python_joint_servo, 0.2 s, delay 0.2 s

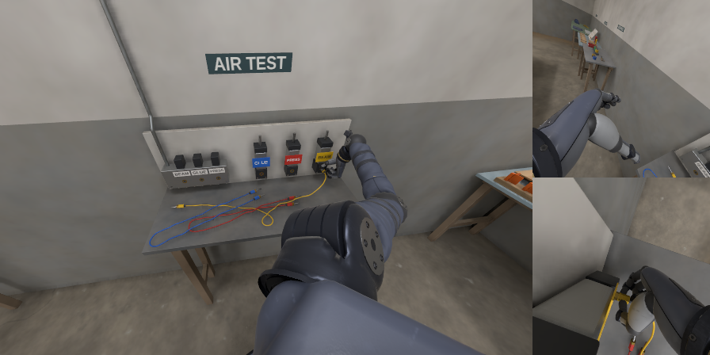R joints -41 51 75 62 66 -84 96, 166 -807 78, 80 11 -59, -53 -33 -78, 0, tips 14 36 105, 18 58 108, 6 45 63, -10 43 56, -22 42 51. L joints 48 24 -28 130 23 -93 102, 549 80 359, 48 -73 -49, -84 -54 -2, 96, tips 15 12 123, 21 -106 124, 4 -106 125, -13 -107 122, -28 -104 102. Torso joints 788. Base. Head -63 40. Camera 87 -72 610, 35 -68 -64, -89 -46 0
right.servo_j([-0.708, 0.896, 1.312, 1.074, 1.159, -1.463, 1.680])
right.gripper.move(0.000)
right.move_thumb(0.014, 0.036, 0.105)
right.move_index(0.018, 0.058, 0.108)
right.move_middle(0.006, 0.045, 0.063)
right.move_ring(-0.010, 0.043, 0.056)
right.move_little(-0.022, 0.042, 0.051)
left.servo_j([0.830, 0.413, -0.485, 2.271, 0.394, -1.620, 1.783])
left.gripper.move(0.096)
left.move_thumb(0.015, 0.012, 0.123)
left.move_index(0.021, -0.106, 0.124)
left.move_middle(0.004, -0.106, 0.125)
left.move_ring(-0.013, -0.107, 0.122)
left.move_little(-0.028, -0.104, 0.102)
torso.move(0.788)
base.move(0.000, 0.000, 0.000)
head.move(-1.093, 0.696)

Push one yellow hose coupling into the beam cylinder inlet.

right.servo_j([-0.725, 0.871, 1.337, 1.116, 1.161, -1.475, 1.674])
right.gripper.move(0.006)
right.move_thumb(0.013, 0.031, 0.105)
right.move_index(0.018, 0.062, 0.108)
right.move_middle(0.006, 0.046, 0.062)
right.move_ring(-0.010, 0.044, 0.055)
right.move_little(-0.021, 0.042, 0.051)
left.servo_j([0.829, 0.413, -0.484, 2.271, 0.395, -1.619, 1.783])
base.move(0.000, 0.000, 0.001)
